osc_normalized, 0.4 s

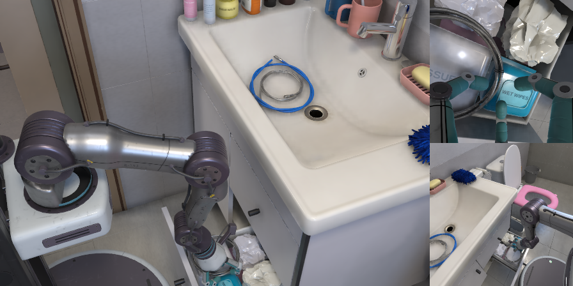R 378 -92 438, 36 -11 -92, -11 -99 7, 35, tips 0 -24 111, 21 12 111, -21 12 111. Camera 122 -694 1572, 25 66 -71, 93 -37 -1

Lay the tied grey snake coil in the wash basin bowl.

[0.006, -0.003, -0.059, 0.000, 0.000, 0.000, 0.41, 0.000, 0.000, 0.000, 0.000, 0.000, 0.000, 0.000, 0.000, 0.000]
